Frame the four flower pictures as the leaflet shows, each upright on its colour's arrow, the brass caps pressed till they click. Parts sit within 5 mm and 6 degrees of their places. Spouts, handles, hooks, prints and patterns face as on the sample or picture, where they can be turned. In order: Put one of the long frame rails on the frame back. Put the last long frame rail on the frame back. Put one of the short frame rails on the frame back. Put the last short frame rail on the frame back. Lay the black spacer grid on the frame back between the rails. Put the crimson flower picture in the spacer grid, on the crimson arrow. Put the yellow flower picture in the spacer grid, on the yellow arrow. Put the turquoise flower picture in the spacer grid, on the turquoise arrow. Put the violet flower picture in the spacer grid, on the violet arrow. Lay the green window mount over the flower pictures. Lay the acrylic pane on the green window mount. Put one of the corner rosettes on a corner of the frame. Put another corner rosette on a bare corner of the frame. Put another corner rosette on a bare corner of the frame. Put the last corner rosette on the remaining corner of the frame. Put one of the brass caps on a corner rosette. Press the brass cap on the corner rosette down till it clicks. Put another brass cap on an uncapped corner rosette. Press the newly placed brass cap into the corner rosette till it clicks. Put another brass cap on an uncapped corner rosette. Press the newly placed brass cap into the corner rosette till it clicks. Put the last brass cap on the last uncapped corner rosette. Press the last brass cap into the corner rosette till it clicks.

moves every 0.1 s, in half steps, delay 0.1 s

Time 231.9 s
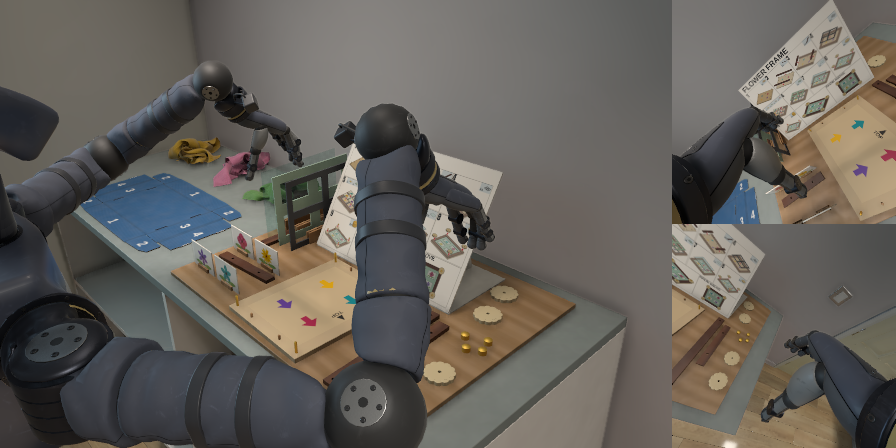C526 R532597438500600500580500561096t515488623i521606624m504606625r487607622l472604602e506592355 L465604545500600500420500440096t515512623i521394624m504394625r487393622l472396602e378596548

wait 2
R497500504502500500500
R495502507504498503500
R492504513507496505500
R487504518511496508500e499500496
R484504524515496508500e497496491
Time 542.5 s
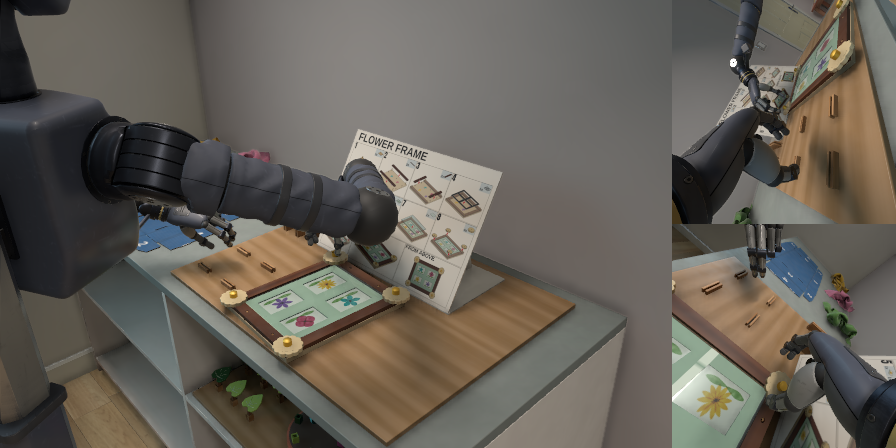C526 R491660565499600500431500572067t515506624i524588625m507588625r490540566l479539559e509599472 L424661572550582528416538539048t515485624i523422625m506421625r490460566l479461560e309595567

hold
hold
hold
R502514498
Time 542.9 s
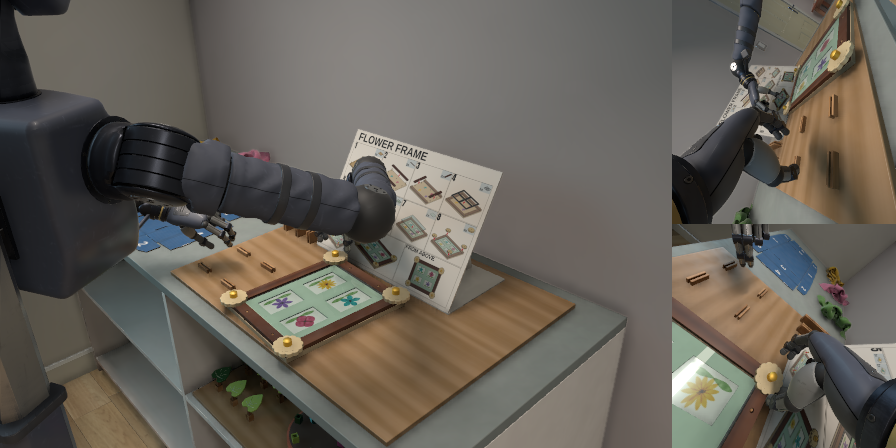C526 R493660567500600500432500573067t515506624i524588625m507588625r490540566l479539559e509599473 L424660572550582528416538539048t515485624i523422625m506421625r490460566l479461560e309594567

R504528499
R502534500
R500530500
R500522498
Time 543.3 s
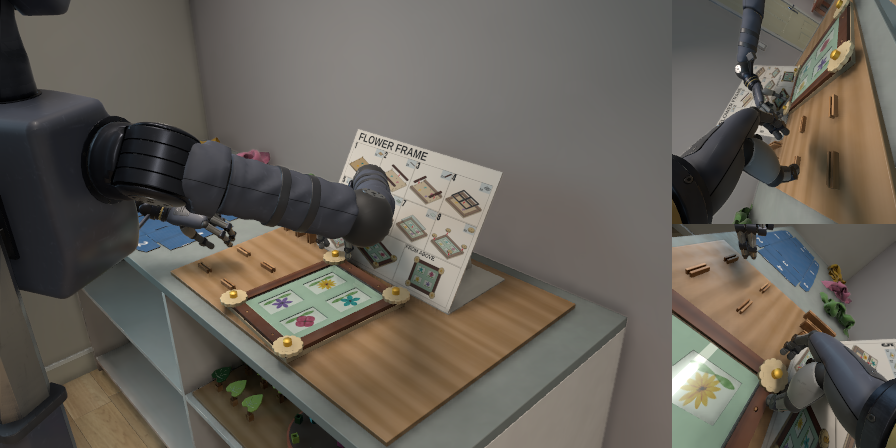C526 R493666567500600500432500573067t515506624i524588625m507588625r490540566l479539559e508601474 L424661572550582528416538539048t515485624i523422625m506421625r490460566l479461560e309594567

R500512498
hold
hold
Rt500504500i500495500m500496500
Rt500505500i500494500m500495500
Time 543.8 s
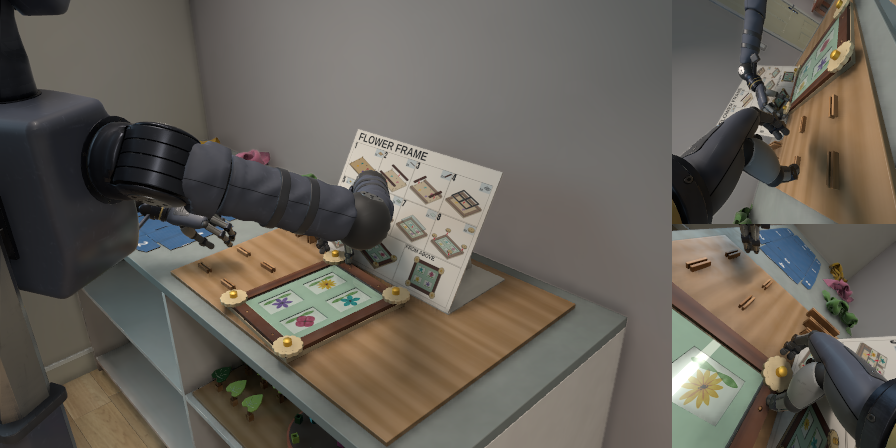C526 R493668566500600500432500573067t515506624i524587625m507588625r490540566l479539559e507602474 L424660572550582528416538539048t515485624i523422625m506421625r490460566l479461560e309594567

Ri500495500m500495500
Rt500504500i500495500m500495500
Rt500504500i500495500m500495500
Rt500504500i500500501m500495500
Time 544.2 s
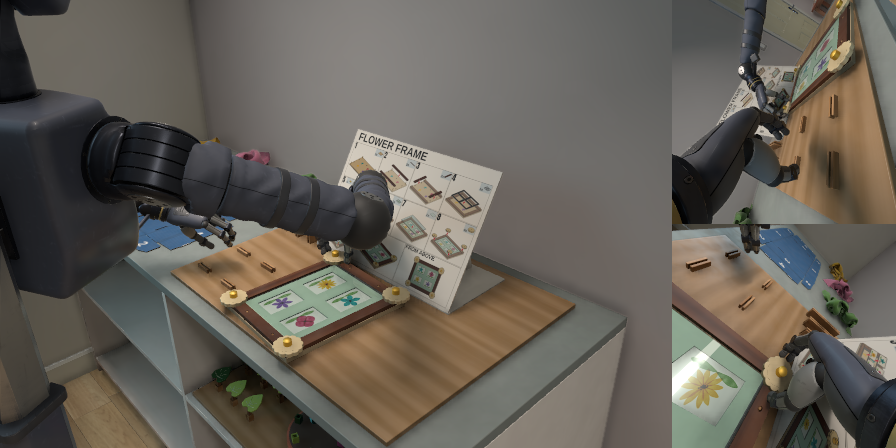C526 R493668566500600500432500573055t515511624i524581625m507580625r490540566l479539559e507602474 L424660572550582528416538539048t515485624i523422625m506421625r490460566l479461560e309594567

Rt500501500i500499500m500499500
R500502500t501506500i500497500m500498500r500500499l500500499
Rt501510499i499494499m500496499r500500497l500500497
Rt501512499i499494499m500495499
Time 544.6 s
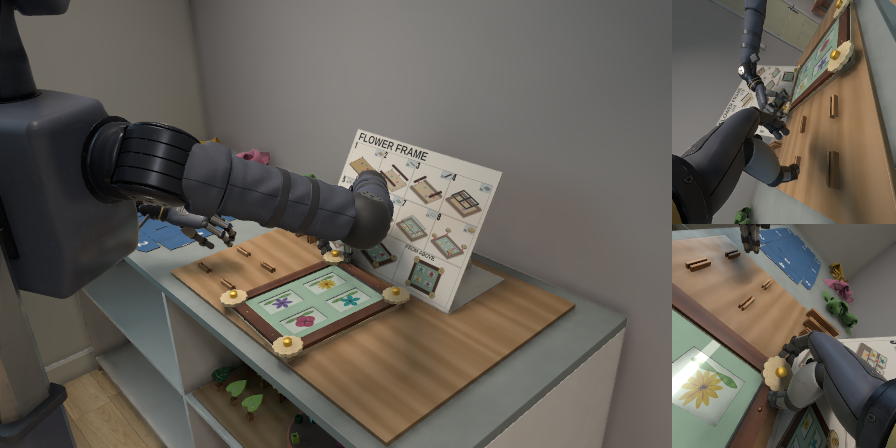C526 R493668566500600500432500573054t515511625i524581626m507580625r490540565l479539559e507602474 L424660572550582528416538539048t515485624i523422625m506421625r490460566l479461560e309594567

Rt501513499i499493499m500494499r500500497l501500497
R500500500500502500500r500500497
R500500500500504500500t500512499r500500497l501501498
R500500500500508500500r500500497l500500498
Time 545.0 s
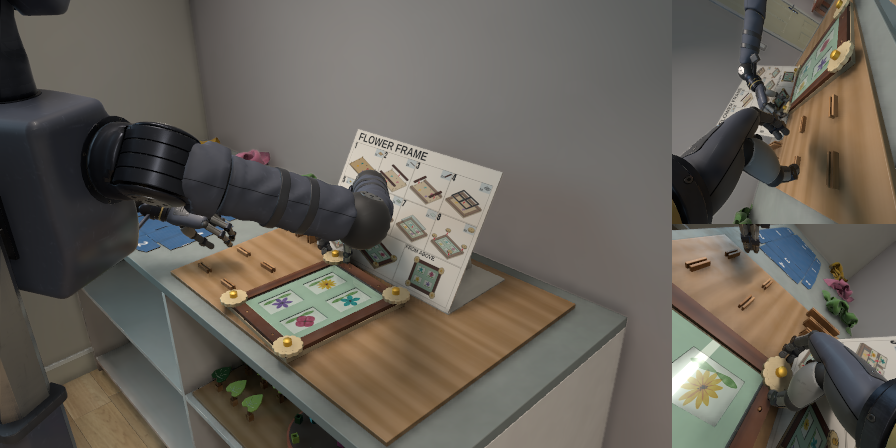C526 R493668566500600500433500574052t515512624i524580625m507579625r491540561l479539555e507602474 L424661572550582528416538539048t515485624i523422625m506421625r490460566l479461560e309594567

R500500500502510500500
R500500498502510500500r500501497l500500498
R500500498500510500500
R500502500500508500500
